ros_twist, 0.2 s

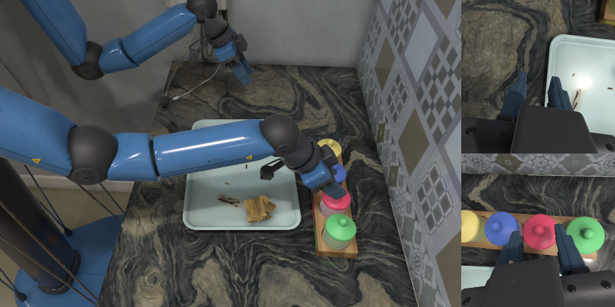R 770 -40 129, 61 16 -78, 25 -97 0, 45. L 565 300 150, 50 0 -87, 0 -100 0, 32. Base. Camera 588 -517 752, -6 66 -75, 100 8 -1

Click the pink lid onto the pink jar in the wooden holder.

right_twist: {linear: {x: -0.129, y: -0.032, z: 0.209}, angular: {x: 0.00, y: 0.00, z: 0.00}}
right_gripper: {position: 0.045}
left_twist: {linear: {x: 0.000, y: 0.000, z: 0.000}, angular: {x: 0.00, y: 0.00, z: 0.00}}
left_gripper: {position: 0.032}
cmd_vel: {linear: {x: 0.000, y: 0.000}, angular: {z: 0.00}}
